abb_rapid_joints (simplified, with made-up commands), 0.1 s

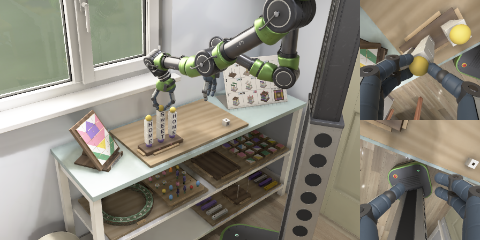R joints 12 -12 120 42 -105 100, 383 -214 278, 0 0 -100, -16 -99 0, 43, tips 0 -31 145, 12 29 147, -12 29 146. L joints -31 44 37 21 -104 43, 582 -104 239, 16 3 -99, -97 -20 -16, 18, tips 0 18 144, 12 -17 146, -12 -16 146. Torso joints 824. Base. Camera 104 1421 1075, 21 -84 -49, -96 -26 3
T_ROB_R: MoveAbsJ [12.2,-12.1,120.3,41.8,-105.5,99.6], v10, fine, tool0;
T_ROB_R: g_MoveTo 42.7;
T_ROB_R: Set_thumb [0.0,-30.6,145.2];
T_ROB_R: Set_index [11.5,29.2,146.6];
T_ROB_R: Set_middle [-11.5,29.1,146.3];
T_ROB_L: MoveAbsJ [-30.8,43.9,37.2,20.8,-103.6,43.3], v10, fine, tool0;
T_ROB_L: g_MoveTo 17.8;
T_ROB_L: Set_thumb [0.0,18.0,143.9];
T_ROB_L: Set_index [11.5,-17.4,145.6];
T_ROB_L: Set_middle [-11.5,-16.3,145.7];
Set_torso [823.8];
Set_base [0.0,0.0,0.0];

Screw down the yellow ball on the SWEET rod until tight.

T_ROB_R: g_MoveTo 43.3;
T_ROB_R: Set_thumb [0.0,-30.5,145.3];
T_ROB_R: Set_index [11.5,29.3,146.6];
T_ROB_R: Set_middle [-11.5,29.0,146.3];
T_ROB_L: MoveAbsJ [-32.5,47.9,29.6,3.6,-108.3,6.9], v800, fine, tool0;
T_ROB_L: g_MoveTo 2.9;
T_ROB_L: Set_thumb [0.0,-1.0,135.9];
T_ROB_L: Set_index [11.5,-0.8,139.8];
T_ROB_L: Set_middle [-11.5,-1.3,139.7];
Set_base [0.1,0.0,0.0];
